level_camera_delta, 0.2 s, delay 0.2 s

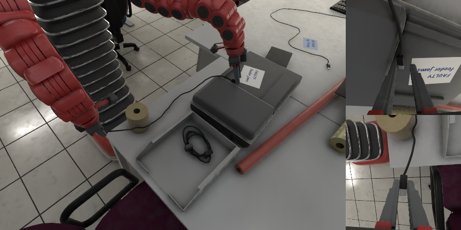R -226 579 366, -2 96 28, 54 25 -81, 14. L 295 593 652, 34 94 -4, 32 -7 95, 24. Camera 730, 2 80 60, 100 -2 0

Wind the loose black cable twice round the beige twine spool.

R501501498500500500486 L495513509514492494499
